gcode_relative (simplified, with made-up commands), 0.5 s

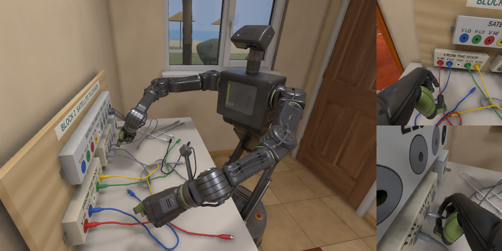R 620 -314 58, 49 -12 -86, -54 -82 -19, 1, tips 17 35 106, 20 57 108, 7 45 62, -10 43 55, -22 42 50. L 715 131 115, -12 -63 -77, -98 19 0, 10, tips 17 -29 106, 17 -65 107, 6 -43 74, -10 -40 66, -21 -39 60. Base. Camera 914 481 574, -62 -64 -45, -73 68 3

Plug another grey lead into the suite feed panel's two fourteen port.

T1 G91 G1 X5.9 Y-4.0 Z4.2 A0.0 B-0.1 C-0.2 S0.0
T1 M100 (thumb) 0.2 4.7 -2.9
T1 M100 (index) 0.7 -3.9 -2.9
T2 G91 G1 X-0.6 Y0.1 Z0.4 A0.0 B0.0 C0.0 S9.7
